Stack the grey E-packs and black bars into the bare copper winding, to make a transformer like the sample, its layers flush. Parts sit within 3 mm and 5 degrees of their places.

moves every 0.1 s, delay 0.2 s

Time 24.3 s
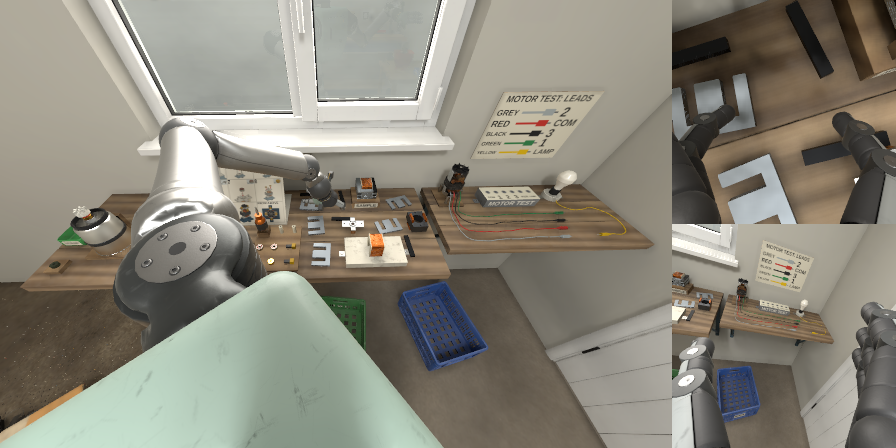C548 R644555221516512598592462490126t500425645i523574647m500574647r477574647e580592121 L494660425512582555594509466089t500555645i523397629m500448647r477397629e426559359 E550547

L505497504491480490500t500492499m500511487
L504497503491480491500t500491495m500510488
L503497502491479492500t500491492m500510492
L504497501491479492500t500491490m500510496
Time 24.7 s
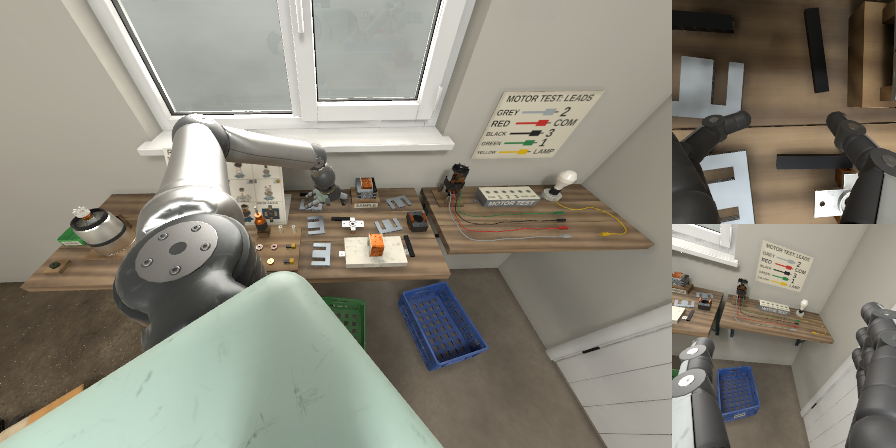C548 R644556221516512598592462490126t500425645i523574647m500574647r477574647e580592121 L497659427510588546599489498065t500548645i523397629m500465636r477397629e431559361 E550547

L504498500491479492500t500491488m500506499
L503498498491479493500t500491491m500505500
L503498497492478494500t500492494m500504500
L503499496492478495500t500493498e515498505
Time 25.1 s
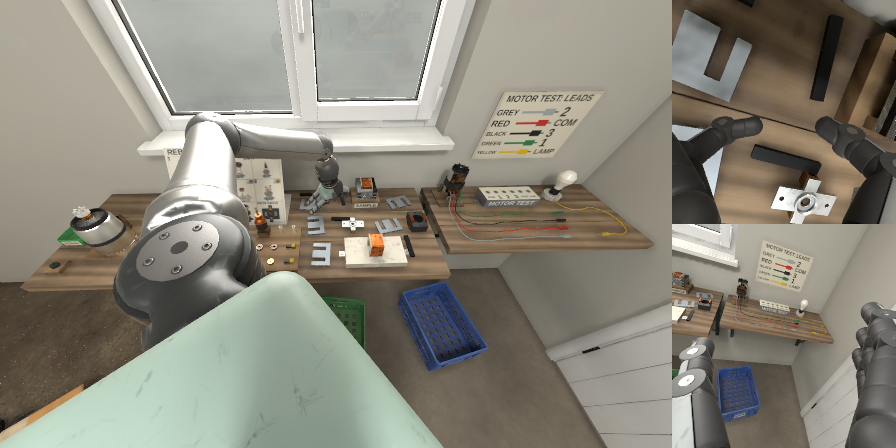C548 R644556221516512598592462490126t500425645i523574647m500574647r477574647e580592121 L499658427508593535592480532042t500535633i523397629m500475630r477397629e437559363 E550547

L503500495491478495500t500494500e516498505
L503500494492478496500t500494501
L502502492492478497500t500496500m500502499
L502503491492478497500t500501500m500500501
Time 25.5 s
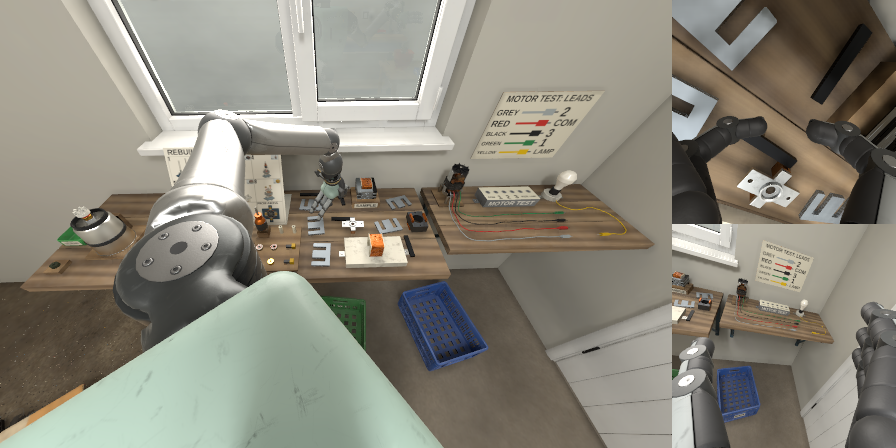C548 R644556221516512598592462490126t500425645i523574647m500574647r477574647e580592121 L500658425506596526577479560032t500528628i523397629m500478630r477397629e442559365 E550547

L501504490492477497500t500498500m500500501
L501504489493477498500t500498499i500501501m500504499r500501501
L501505488493478499500t500499500i500499500m500500499r500499500
L501505486493478499500t500498500m500499500
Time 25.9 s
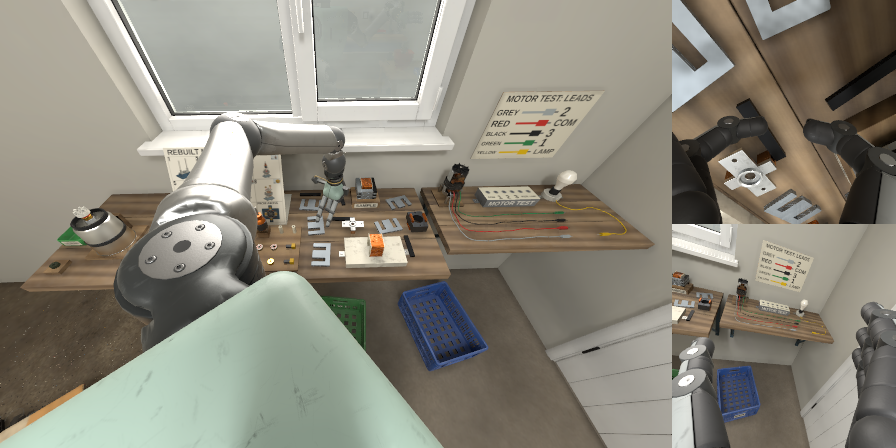C548 R644556221516512598592462490126t500425645i523574647m500574647r477574647e580592121 L501660421503599515547486587029t500525629i523397629m500479631r477397629e447560366 E550547

L501505486493478499500
L500505488494480500500
L500505490495485500500
L500508493497491500500
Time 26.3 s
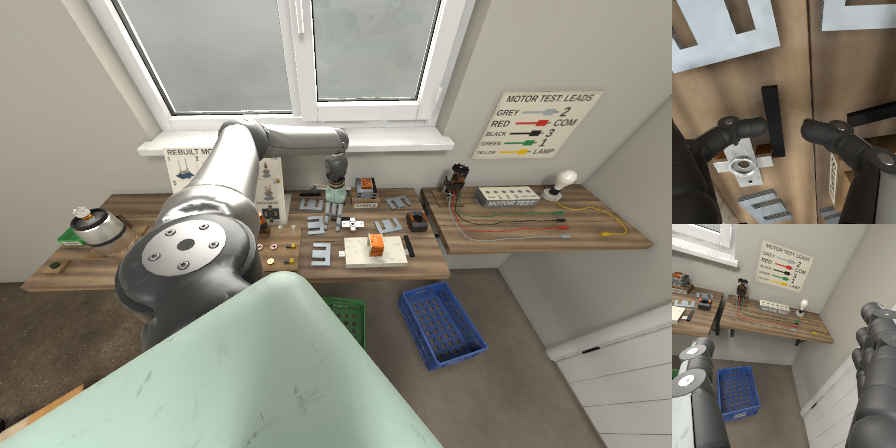C548 R644556221516512598592462490126t500425645i523574647m500574647r477574647e580592121 L501662416501600506519494598027t500523629i523398629m500479630r477398629e450562366 E550547

L499510496498496500500
hold
L499501499500500500500
hold
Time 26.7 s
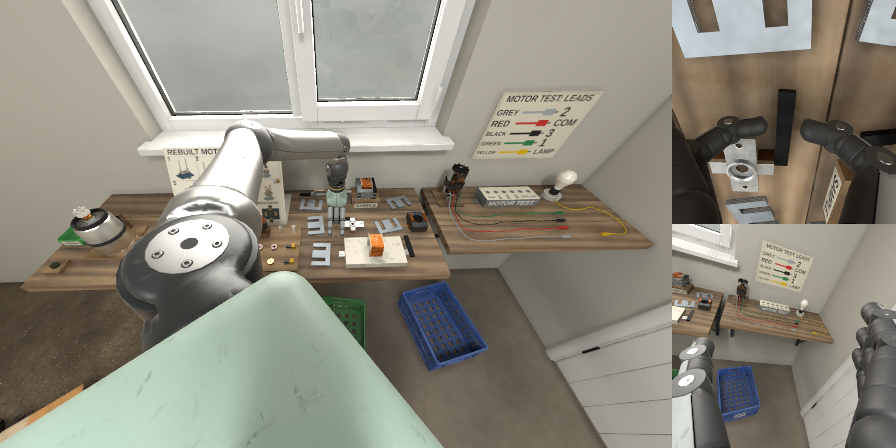C548 R644556221516512598592462490126t500425645i523574647m500574647r477574647e580592121 L501666413500600500503500600026t500523629i523398630m500479631r477398630e452564367 E550547

hold
L499500500
L498504500501500500500
L498508500502500500500
L499510500
